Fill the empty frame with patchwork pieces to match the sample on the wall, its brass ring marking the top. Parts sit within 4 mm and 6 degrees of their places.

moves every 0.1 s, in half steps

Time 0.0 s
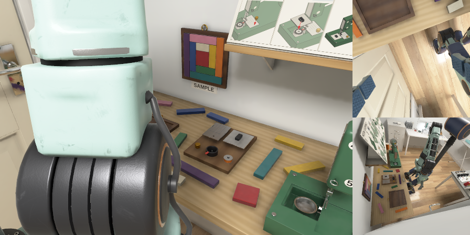C530 R446557393501600500573499431138e483455320

hold
R504500502501500498500
R510498506504498495500
R521496513508498490500
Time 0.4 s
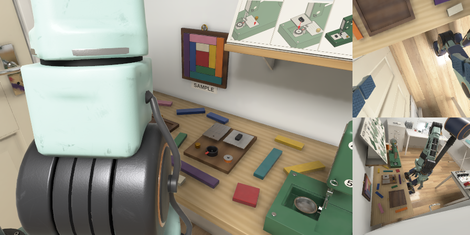C530 R448557394503600502573499432138e483454320

R535494521514496486500
R546494530518494482500
R555494535521494476500
R558494537521494474500
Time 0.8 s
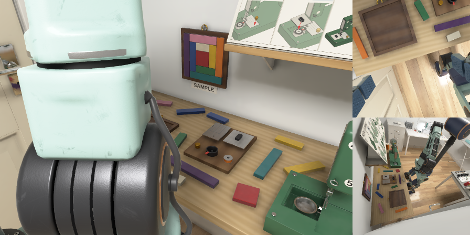C530 R458555400518597515576496435138e482454317

R558494537523494475500
R558496537524494473500
R560498538522494472500
R558498537522494472500
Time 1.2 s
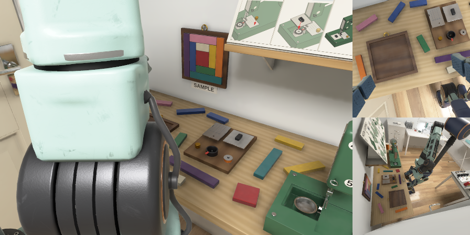C530 R471555408535588532578492437138e481453316

R556498536521496474500
R550500531518496477500
R543502526515496480500
R531500519513498484500
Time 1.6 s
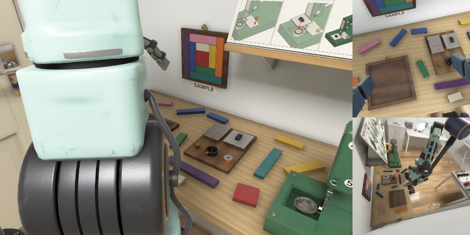C530 R481554414546578543578488439138e481454317

R520500510508498490500
R510500506504500495500
hold
hold
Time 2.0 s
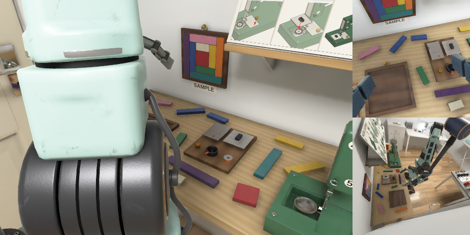C530 R483554416550574546577486438138e481454318

hold
hold
Re509500504
hold
hold
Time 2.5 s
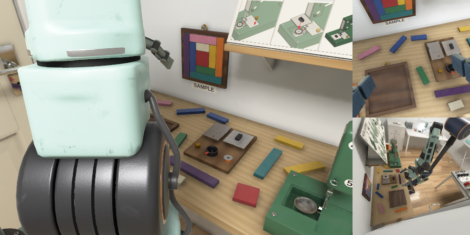C530 R483554416550574546577486438138e482454319

hold
hold
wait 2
B499503498
B497507494
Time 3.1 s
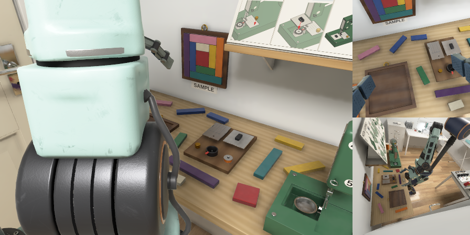C530 R483554416550574546577487438138e481454319

B495512491
B493516488
B491520486
B490523483
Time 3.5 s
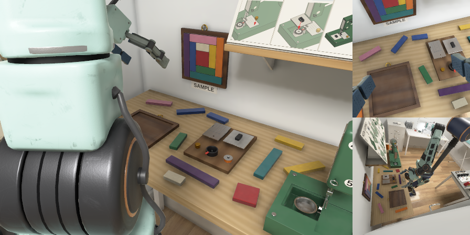C530 R480554419551574544575487435138e476454321

B489526480
B488529478
B486532476
B485534475
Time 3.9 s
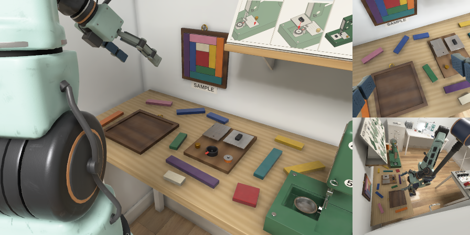C530 R477554423554574541571487431138e465454327

B485536473
B485537472
B485538472
B484538472
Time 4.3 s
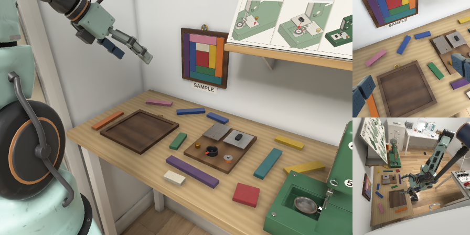C530 R471554430557574535564486424138e452454334

B484538472
B484537472
B485536473
B486534474
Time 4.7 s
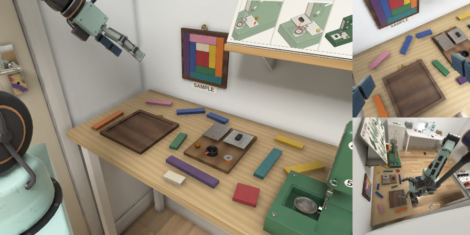C530 R467554436560574531558486420138e440454343

R501500498 B487533476
B487530478
B488527480
B490523482
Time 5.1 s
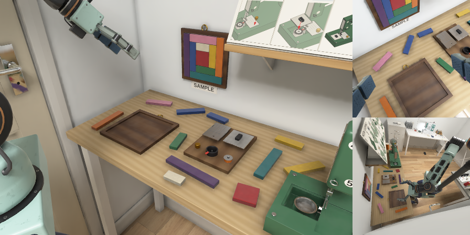C530 R464554442562574526552486415138e430454351

B492520485
B493516488
B495512491
B496508494
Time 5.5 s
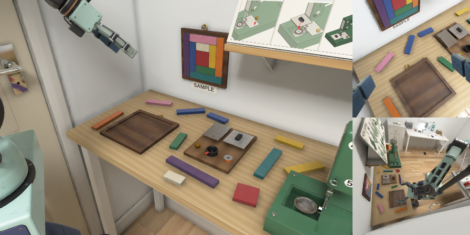C530 R462554445563574524549486414138e425454355

B498504497
hold
hold
hold
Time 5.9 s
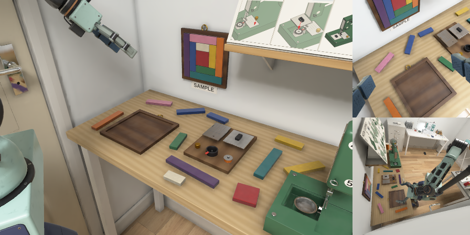C530 R462554445563574524548486414138e424454356

hold
R509506495501502503460
R521514487501506507460
R541524474501510513460
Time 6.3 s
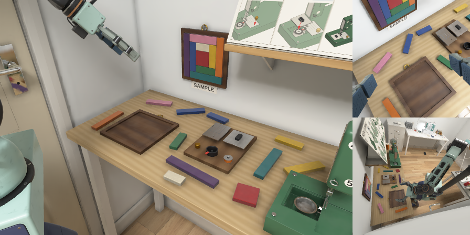C530 R465557443561576522546489412128e425454356

R558534463501514518460
R571542454502518522460
R577546445503522525462
R577544439503522525500
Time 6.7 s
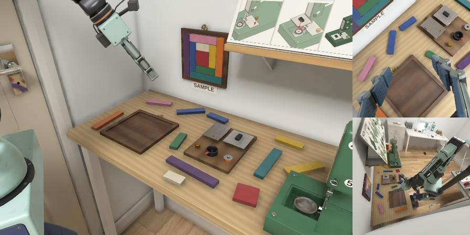C530 R481566432550585515534497406072e429454353

R573540437502522522500
R573540433501522520500
R574540431501522520500
R572536426501522520500
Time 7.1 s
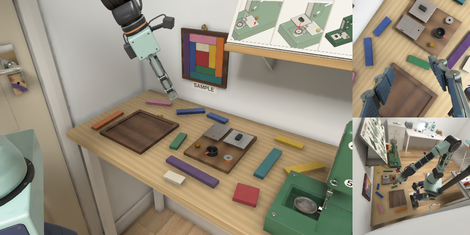C530 R497575418538592509518502402070e436455352

R571532423501522518500
R567532422501522518500
R565532421501522518500
R565530421500522515500
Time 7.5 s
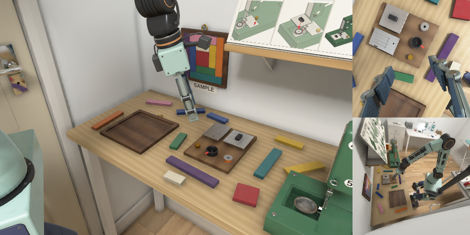C530 R511582400525597505501505400070e445457349

R566532419500522515500
R563534420500522515500
R563536420500524515500
R561538421500526515500
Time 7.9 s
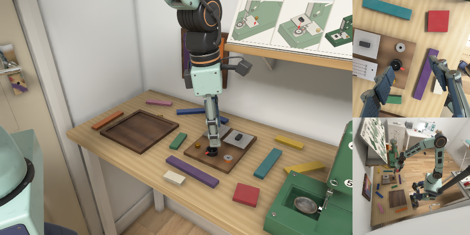C530 R525590382514599502482504402070e458461346

R561540421500526515500e566534475
R558544422499526513500e565538473
R555546425500524511500
R546544435500522511500
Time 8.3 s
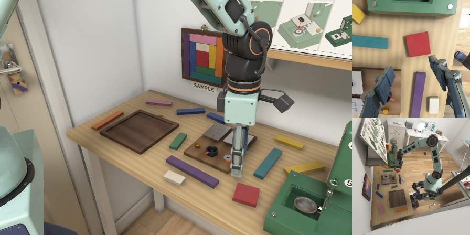C530 R537599366503600501464502407070e473470340

R538540451499518508500
R522530472498510504500
R511520485500504500500
R505510493500502500500
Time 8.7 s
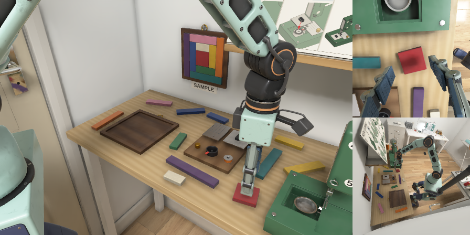C530 R541605360500600500457500410070e480476338

hold
hold
hold
R495506502499498497500
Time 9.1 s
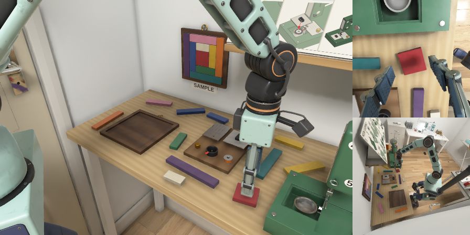C530 R541606360500600500457500410070e480476338

R490514503
R493520501
R498526499500498500500
R500532500
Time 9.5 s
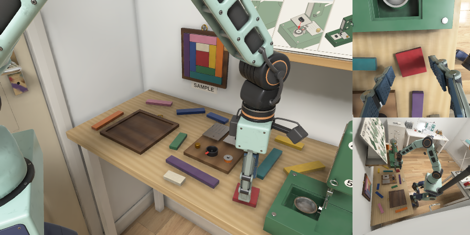C530 R540610360501600500459500409070e481478339

R498532499
R500526500
R500518500
R500512500
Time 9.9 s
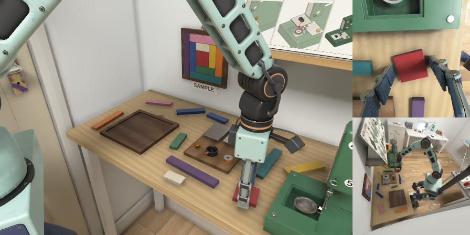C530 R540616360500600500459500409070e484481340

hold
R500502500
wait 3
R500500500500500500480
hold
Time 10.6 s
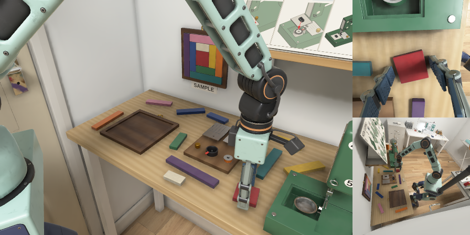C530 R540616360501600500459500409070e485481340

hold
hold
hold
hold
R500494500500500500493
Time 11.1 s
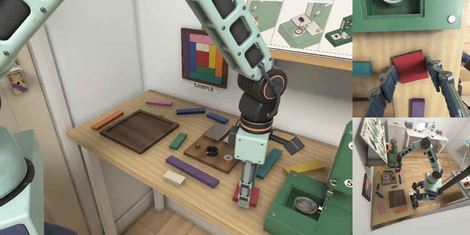C530 R540616360501600500459500409055e485481340

R500482500500500500504
R500468500
R500458500
R491458507
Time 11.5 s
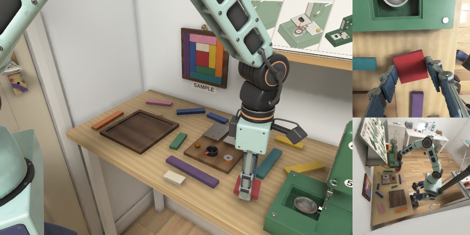C530 R540610360501600500459500409055e482478339

R477464523500502500500
R460474544500504500500
R444484561499506502500
R434490572499506502500
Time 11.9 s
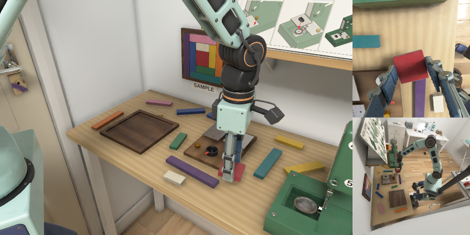C530 R530604371501600500456500410055e475472343

R427494578500506500500
R426496580502508501500e469484533
R426498580501508503500e472488532
R426498580501506503500e470490535
